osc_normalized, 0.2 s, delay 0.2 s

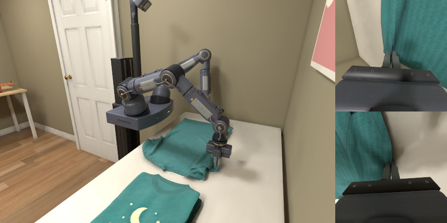R 615 -232 14, 0 0 -100, 100 0 0, 3. L 529 261 33, 67 0 -74, -74 0 -67, 4. Base. Camera 779 -1021 580, -46 82 -34, 87 49 -1

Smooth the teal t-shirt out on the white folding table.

[-0.046, -0.001, 0.110, 0.002, -0.048, 0.001, 0.90, 0.000, 0.000, 0.000, 0.000, 0.000, 0.000, 0.88, 0.000, 0.000, 0.000]
